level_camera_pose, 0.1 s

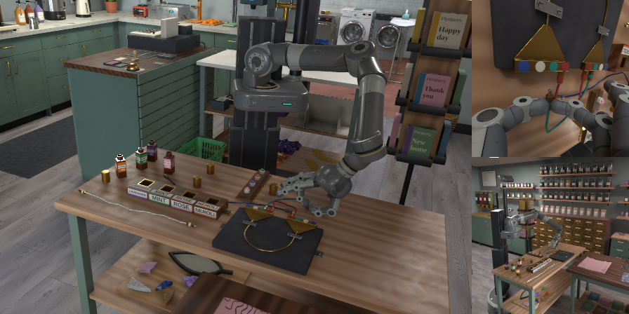R 255 691 1128, -50 85 18, -80 -53 29, 2, tips 0 -15 158, 30 95 177, 0 10 160, -30 94 176. Base. Camera 746, 2 42 91, 100 -5 0
R564673532450585518420447529002t500500500i500500500m500500500r500500500 B500500500

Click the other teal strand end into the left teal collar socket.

R561676531450585519421447531000t500515490m500475482
